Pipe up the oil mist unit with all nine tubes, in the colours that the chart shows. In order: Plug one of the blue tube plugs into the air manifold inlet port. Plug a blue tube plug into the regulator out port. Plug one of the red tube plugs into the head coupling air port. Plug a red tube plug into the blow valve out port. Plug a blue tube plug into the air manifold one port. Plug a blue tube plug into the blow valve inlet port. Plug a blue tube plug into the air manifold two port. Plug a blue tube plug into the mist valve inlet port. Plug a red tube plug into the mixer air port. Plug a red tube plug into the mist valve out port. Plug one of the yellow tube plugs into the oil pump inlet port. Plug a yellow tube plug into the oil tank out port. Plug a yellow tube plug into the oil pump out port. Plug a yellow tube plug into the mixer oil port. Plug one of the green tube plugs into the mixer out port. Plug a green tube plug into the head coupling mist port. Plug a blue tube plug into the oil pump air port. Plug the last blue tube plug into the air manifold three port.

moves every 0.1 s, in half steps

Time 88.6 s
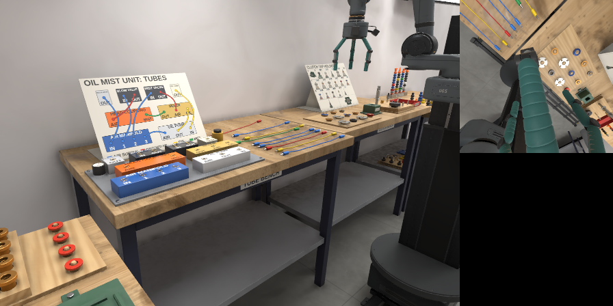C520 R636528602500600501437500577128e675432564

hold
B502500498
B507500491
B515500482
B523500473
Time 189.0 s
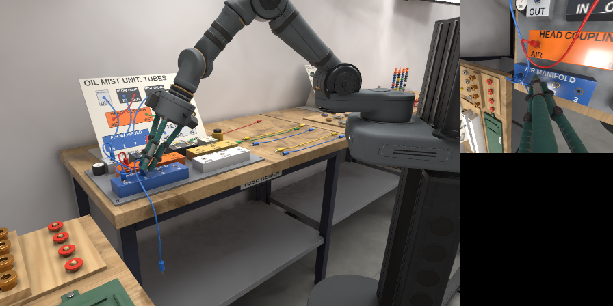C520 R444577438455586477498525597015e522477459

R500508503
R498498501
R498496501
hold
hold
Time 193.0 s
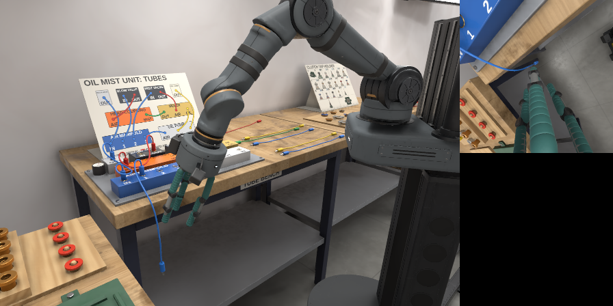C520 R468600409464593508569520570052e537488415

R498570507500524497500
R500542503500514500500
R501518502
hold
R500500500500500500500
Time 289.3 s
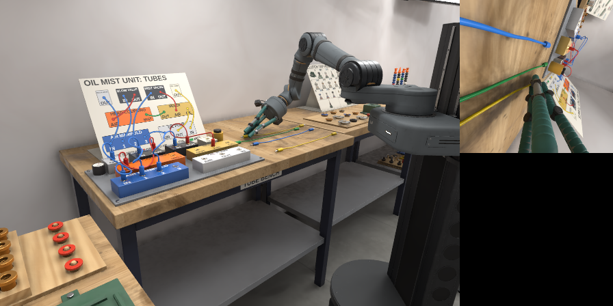C520 R519587556431550448531456416015e582500564

R496434495
R498454497
R497482500
hold
hold
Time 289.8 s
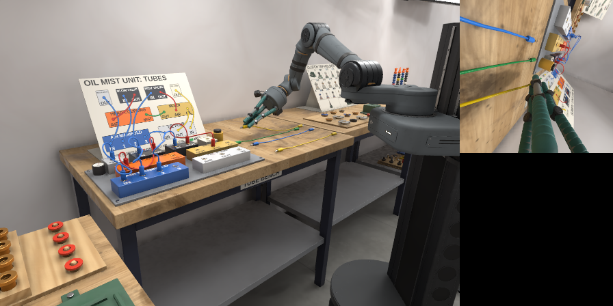C520 R519577556431550448532456416015e582493561

hold
hold
R500462500511502494500
R501420502519502488500
R502396499524500485500
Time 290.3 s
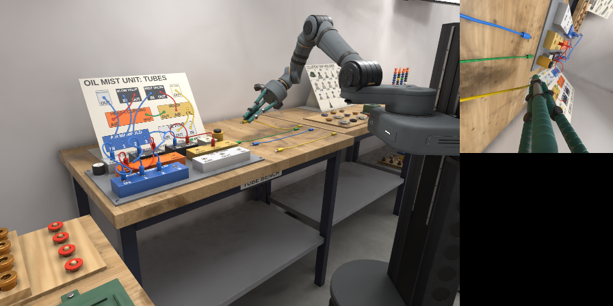C520 R519569556432556453529461412015e583484554

R500396500522500483500
R500396503522500483500
R500392503522500486500
R500390500522500486500
R500394500522500483500
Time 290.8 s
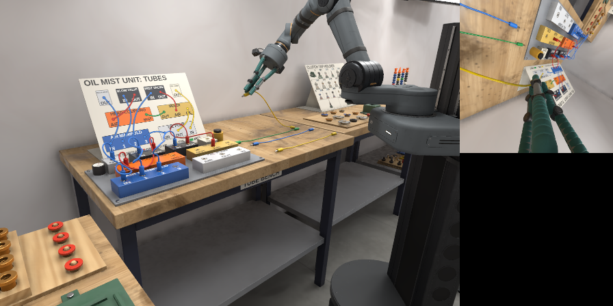C520 R519541556441574468523478405015e588464531

R498394501522500483500
R500394500524498485500
R505396486525498484500
R512404469524498482500
R517422442524496482500
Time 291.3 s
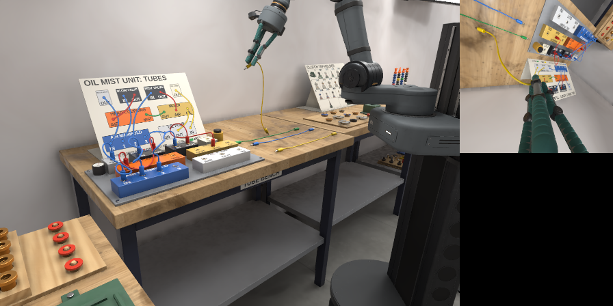C520 R521516555453587485521495402015e591458517

R522446419524494482500
R527472402521494484500
R529492396518494487500
R532502396515492486500
R532506396512492486500
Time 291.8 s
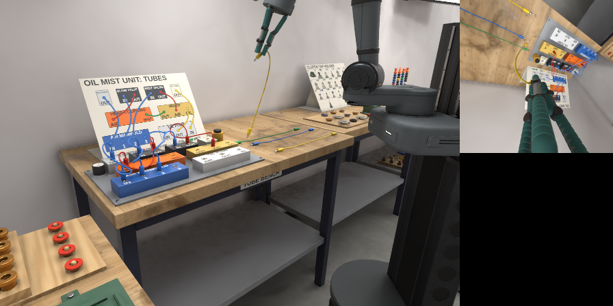C520 R528506529465594503526513404015e599455493

R532508396512492486500
R531508394513492488500
R531506394513492488500
R532506396513492488500
R532506396513494488500
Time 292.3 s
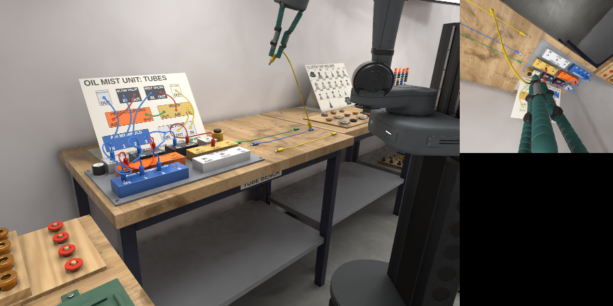C520 R537507501474596513534522409015e610455476

R529508396513494488500
R528512397513492488500
R523520398513490488500
R512538406512490486500
R501556414514490485500
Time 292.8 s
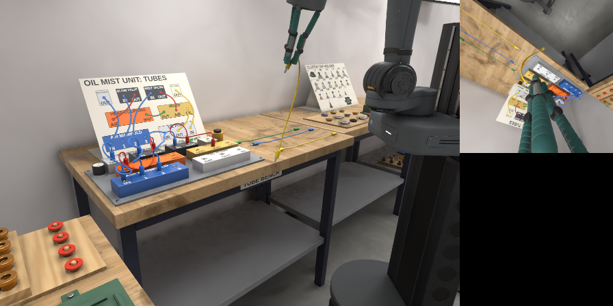C520 R543512474484596524543529415015e612454465

R483574430512488486500
R471586447512488489500
R464592465510488490500
R458594474507488490500
R456594478506486491500
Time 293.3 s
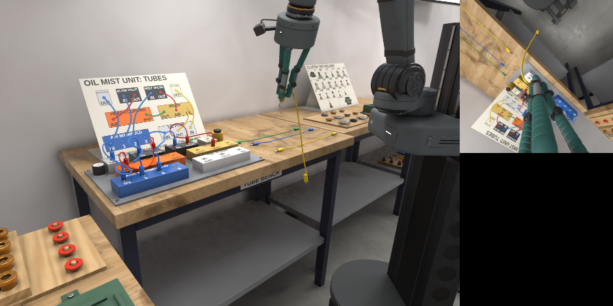C520 R535535460493594535556533424015e595457454

R454594485506486491500
R454588492506486491500
R452578503506486491500
R452566516507486492500
R454554529506486491500
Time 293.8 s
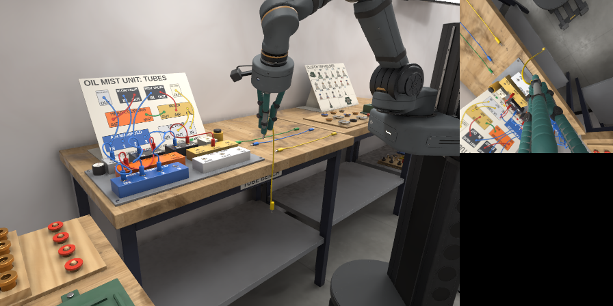C520 R523558459498591541568532434015e576467447

R453540545504484492500
R453528557504484492500
R456514568506486488500
R456502575506488485500
R459498583505494484500
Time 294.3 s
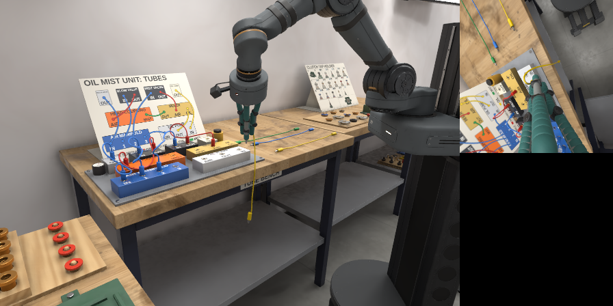C520 R511564474502589546579527445015e562475453

R467502582504498485500
R483522558
R496538528
R503530508503498500500
hold
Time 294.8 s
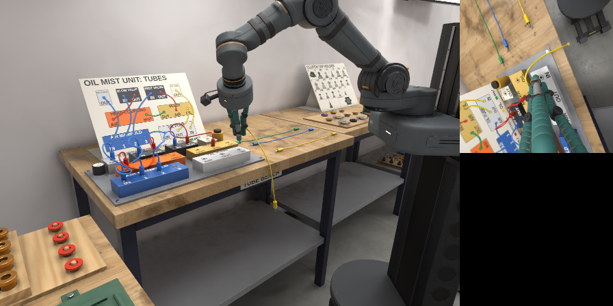C520 R507569487508587548582522447015e554481460

hold
hold
hold
hold
hold
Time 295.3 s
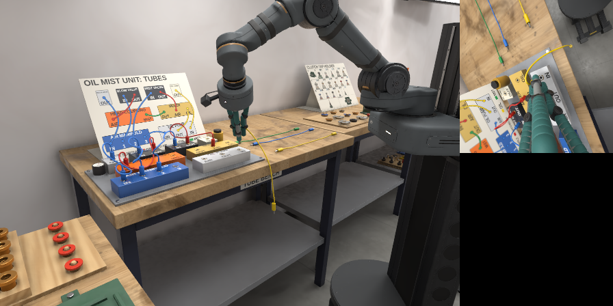C520 R507570487508587548582522447015e554481460

hold
hold
hold
hold
hold
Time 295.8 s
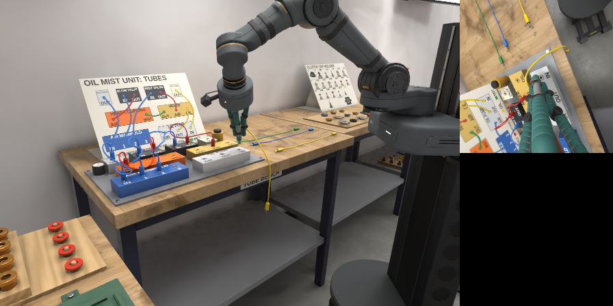C520 R507570487508587548582522447015e554481460

hold
hold
hold
hold
hold
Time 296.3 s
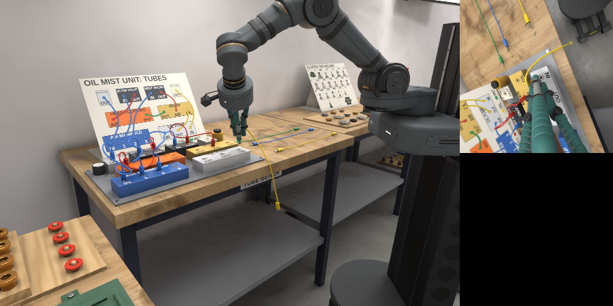C520 R507570487508587548582522447015e554481460

R496510498
R494520495
R496522498
R500516500
R501512502
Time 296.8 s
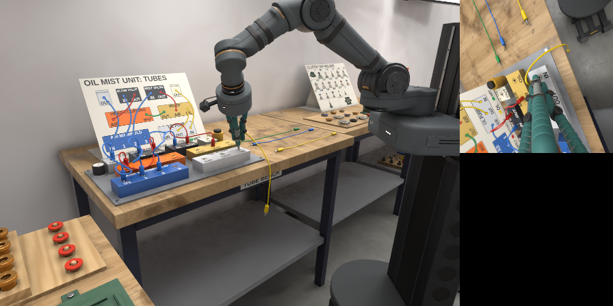C520 R506574487508587549582522447015e552483459

R501512502
R500510500
R500508500
hold
hold
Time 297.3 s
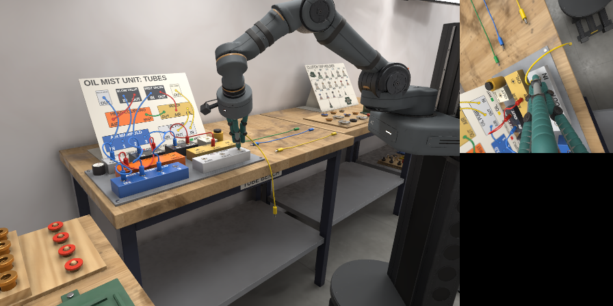C520 R507575487508587549582522447015e552484459

hold
hold
R500510500500498500500
R500516500500494500500
R503516500498488501500
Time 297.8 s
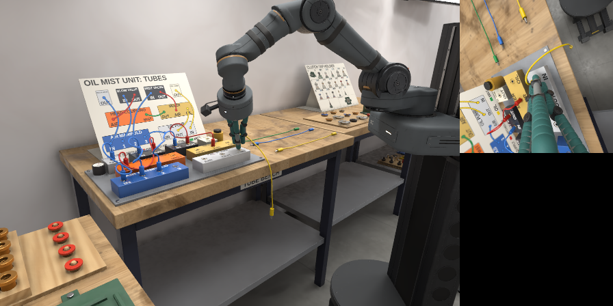C520 R507576487507587550583523449015e552484458

R503518500497482500500
R503520500497480500500
R503522500498478497500
R503518500498476497500
R503520500498476497500
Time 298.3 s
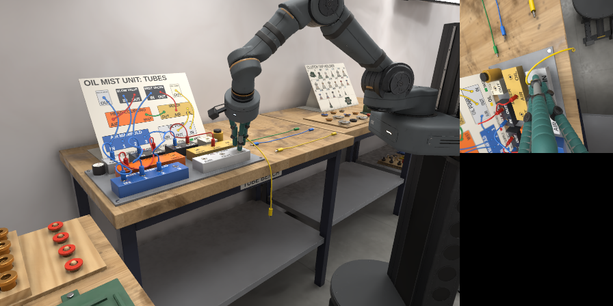C520 R507578487498586550590524464015e556480457

R503520500498482497500
R503520500496488498500
R501520502495494496500
hold
hold
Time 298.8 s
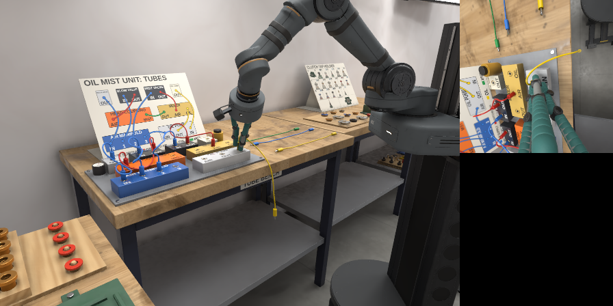C520 R508578487491586550594524475015e559477457

hold
hold
R500508503
R500496503
R500494503
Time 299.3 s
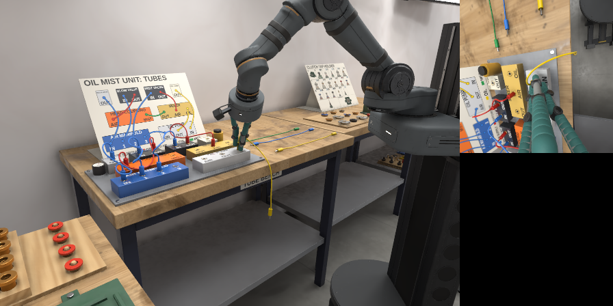C520 R508578487493587549594522475015e559477458

hold
hold
hold
hold
hold
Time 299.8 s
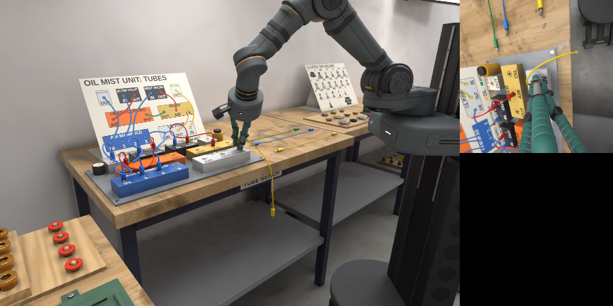C520 R508578487493588548594521474015e559477458

hold
hold
R500494500503500500510
R500494500503500500508
hold
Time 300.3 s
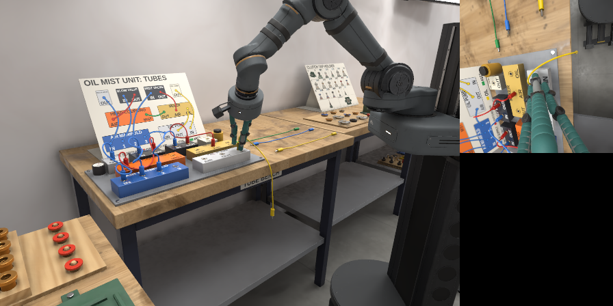C520 R508577487493587548594522474023e559476458

hold
R501494494500500500509
R502470483
R513452468500496500532
R535450456499492498500
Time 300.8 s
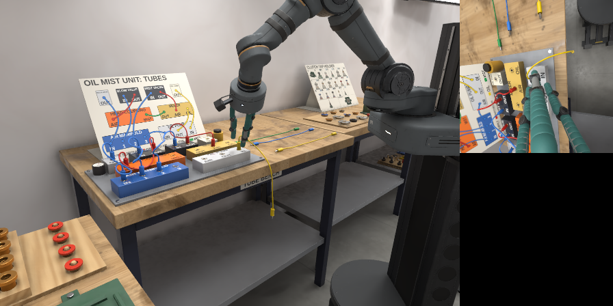C520 R509570482492587548595522477041e563474457

R559466456497486500500
R578496464496482498500
R588522471495478496500
R591538475493478498500
R588544477493478498500
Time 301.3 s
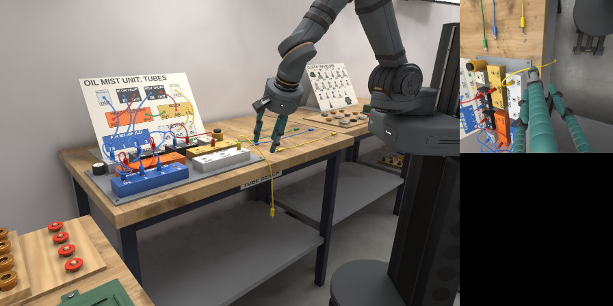C520 R531573473484589542598521494056e580463453

R582554479493474498500
R568566481495474496500e518506477
R550576487494476495500e499526476
R536580488492478496500
R521574492493482498500
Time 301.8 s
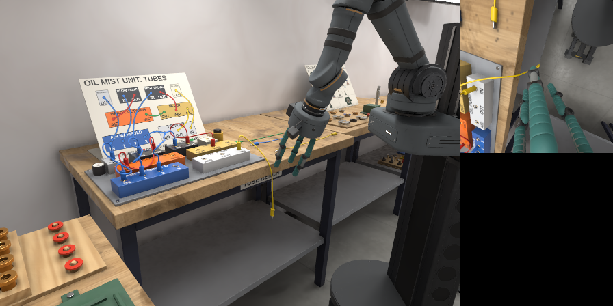C520 R545591469477592531597519515056e583467448

R508566497496484498500
R500560500497486500500
R498556501497488500500
R497548502497488500500
R496528501498492501500
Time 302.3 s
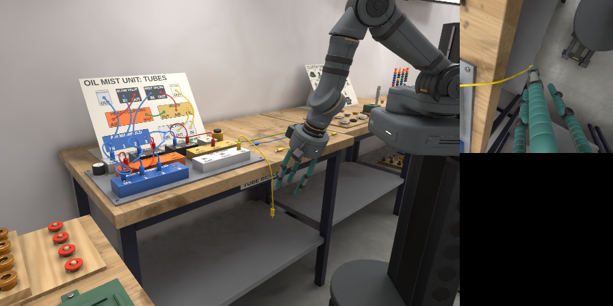C520 R546606469476593526595517526056e583481449

R498508501
hold
hold
R492526503
R489554506500500503500
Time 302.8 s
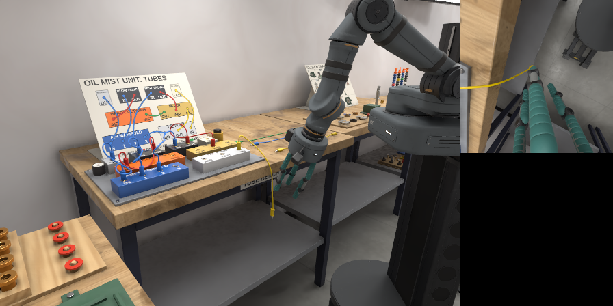C520 R545609469475593526595518527056e584485450

R487574510
R484582515500500503500
R477578520500500503500
R472566523500500503490
R474546525
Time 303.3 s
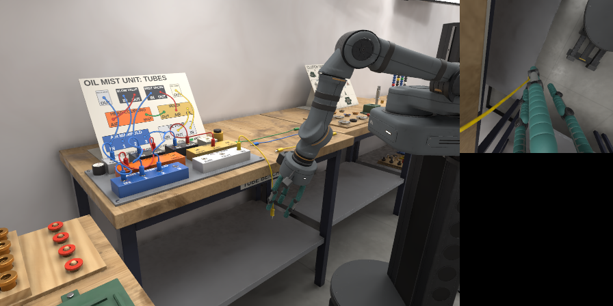C520 R539630474474593526594520526053e581505453

R478530521e503540518
R487514512e510524510
R495504504e507508502
Re506502501
R499500498500500500486
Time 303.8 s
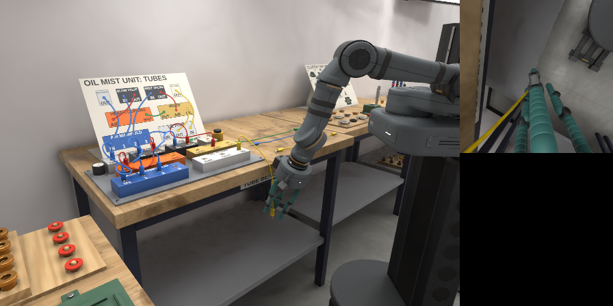C520 R537633476473593525594520527046e581511456

hold
hold
hold
hold
R500500500498500501489
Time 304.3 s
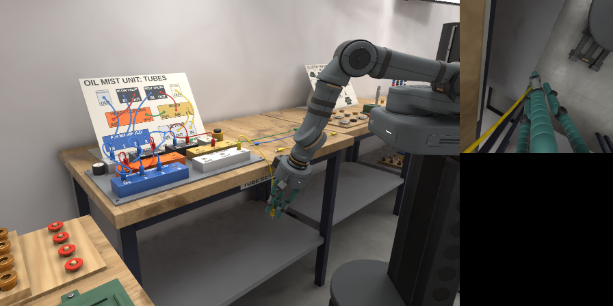C520 R537633476473593525594520526031e581511455

hold
R501500502500500500500
hold
hold
hold
R502500496
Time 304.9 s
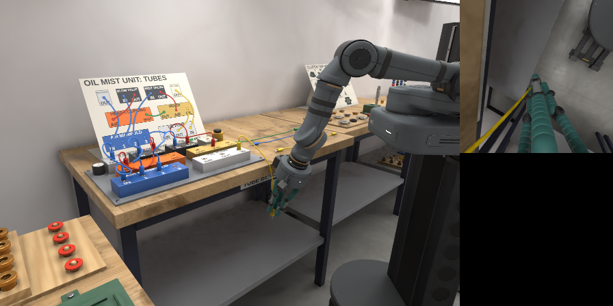C520 R537633477473593525594520527021e581511456

R504500495
hold
hold
hold
R500502500500500500479
hold
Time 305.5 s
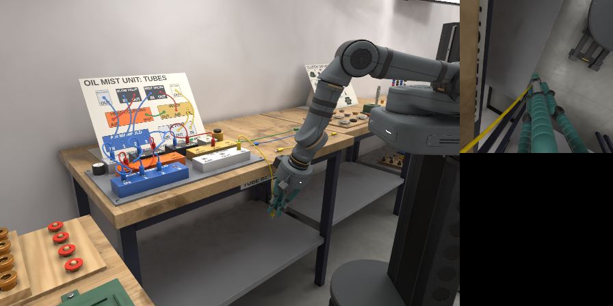C520 R537633476473593525594520526021e582511455

hold
hold
hold
hold
hold
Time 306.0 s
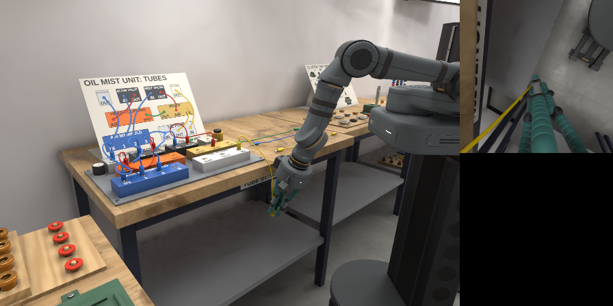C520 R537633476473593525594521526016e582511455

hold
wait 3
R500498500
hold
R500500500
hold
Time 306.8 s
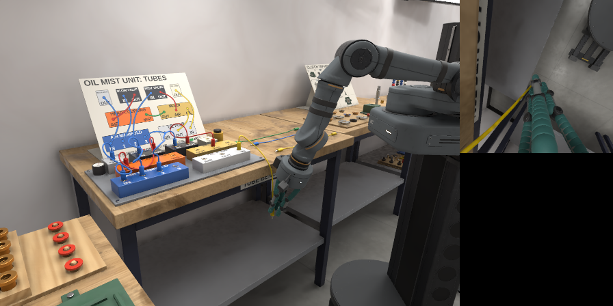C520 R537633476473593525594520526015e582511455

hold
R505470496
R511436494
R514410492
R514400492
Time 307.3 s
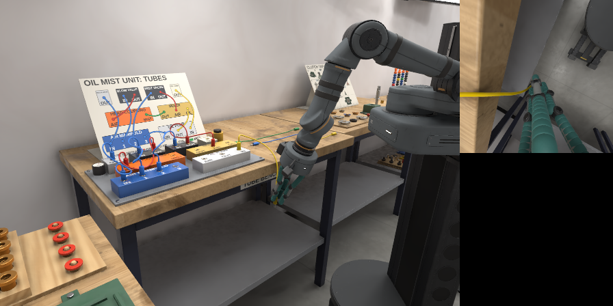C520 R539621475472593525594521527015e585500455

R512394493e510394490
R511390494
R506390498500500497500
R500392503
R493392508
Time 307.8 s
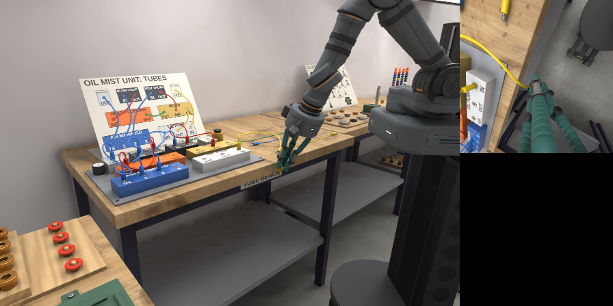C520 R541589474472593525594521527015e591472453

R488392511
R485394516500500497500
R483396518
R484396512
R483394510
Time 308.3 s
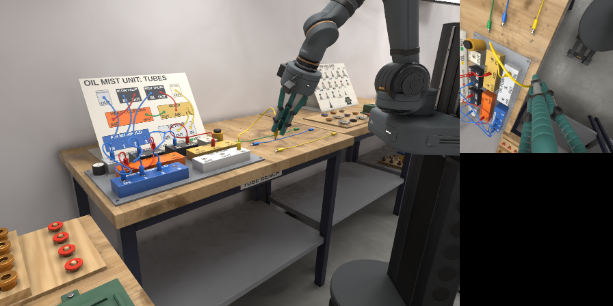C520 R537559477473593526594520527016e603456459

R481394512
R480394513
R473394518
R466400525502500499500
R451418541
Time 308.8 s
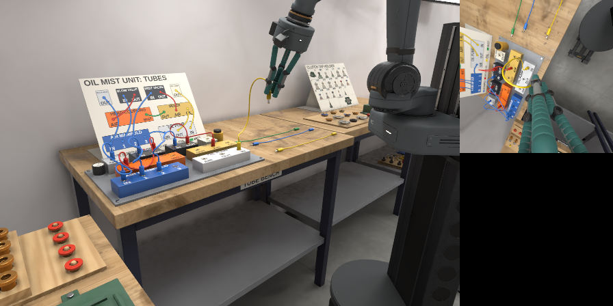C520 R531532482473593526594520527016e609454463

R436438558
R424466572502500499500
R419488575
R416508575
R417522572
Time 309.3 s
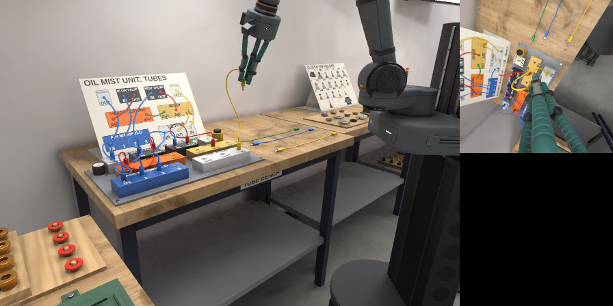C520 R510527500475593527595517527016e589457472

R420540567
R421554559
R425568546501500502500
R430578537
R436584531e435548516
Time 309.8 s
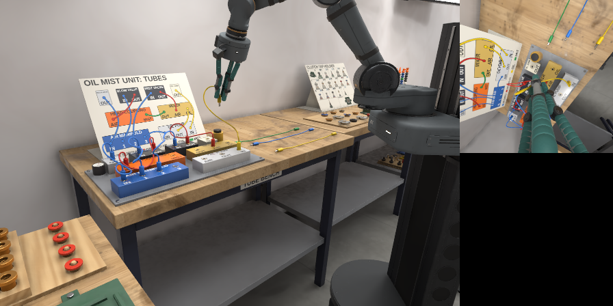C520 R491544513476593527595517526015e568466482

R440588527
R452590523
R461592521
R475578516
R487560512
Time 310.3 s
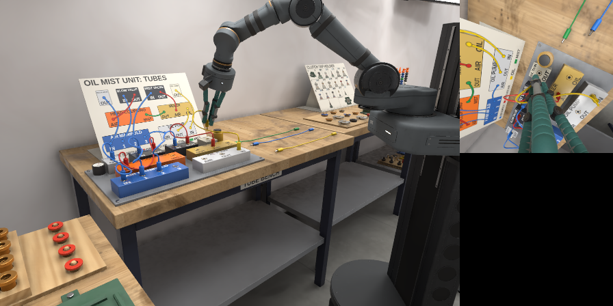C520 R481567519476593527595517527016e554478486

R496532505
R498512501
hold
R500500500
R501502502
R503510500
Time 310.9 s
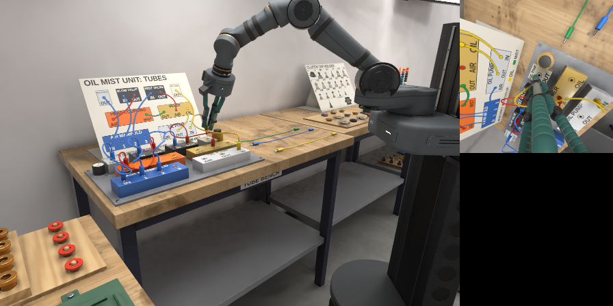C520 R480570519475593527595518527016e553480486

R504520499
R503520500
R501516502
R501514502
R501512502
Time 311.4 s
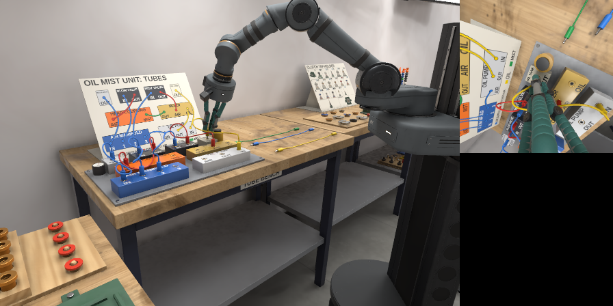C520 R481574519475593527595518527016e552482486

R500510500
R501510502
hold
hold
hold
R501512502500498497500
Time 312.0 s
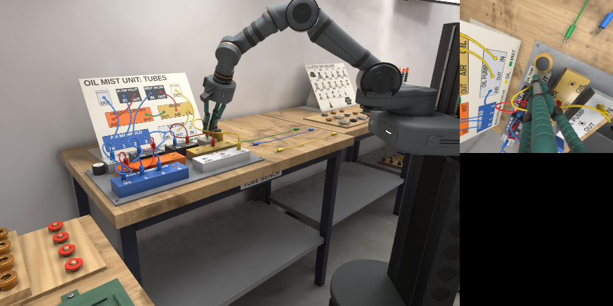C520 R481575519474593527594518527016e552482486

R501516502500494497500
R502518503500488500500
R504520502500484500500
R504522502499480498500
R505524504499478496500
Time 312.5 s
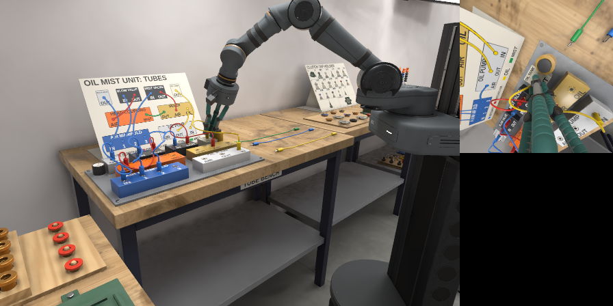C520 R481577520469592524589520541015e553481488

R505526504498476494500
R505520504499478496500
R504520502499482496500
R504520502501488494500
hold
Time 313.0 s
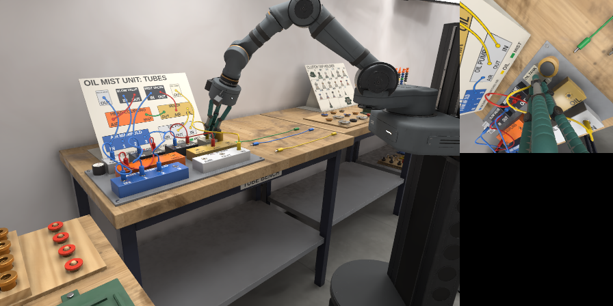C520 R481577520466592519581519555015e554479491

R504520502498498494500
hold
hold
R501508502499500496500
R501498502
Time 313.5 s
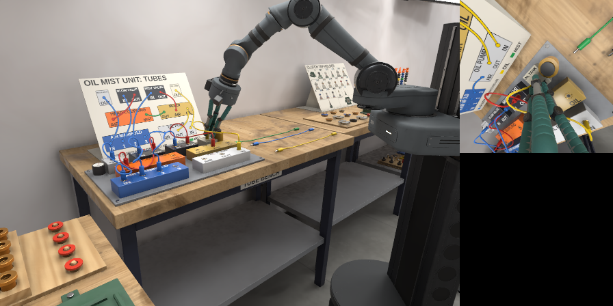C520 R481577520467592518581518555016e554479492

R501494502
hold
hold
R501494502500500500510
R501494502500500500507
